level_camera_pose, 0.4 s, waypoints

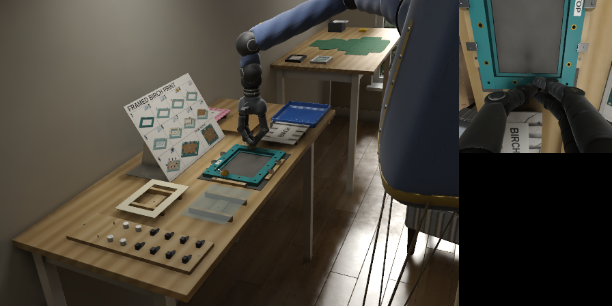R 48 718 1629, 0 100 -1, -87 0 50, 0, tips 0 -7 176, 15 6 177, -15 7 177. Base. Camera 773, -3 43 90, 100 6 0
R512679657500600499413500550000t500500500i500500500m500500500 B500500500

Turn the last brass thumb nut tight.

R512680657501600499441501580000t500502499i500499500m500499500
